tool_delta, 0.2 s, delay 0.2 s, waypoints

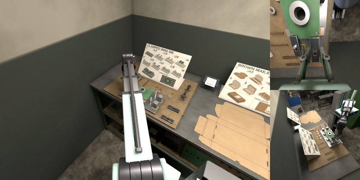R -49 647 738, 0 100 0, -57 0 -82, 25. Base. Camera 792, 0 70 72, 100 0 0

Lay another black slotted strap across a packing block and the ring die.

R497501506500500499489
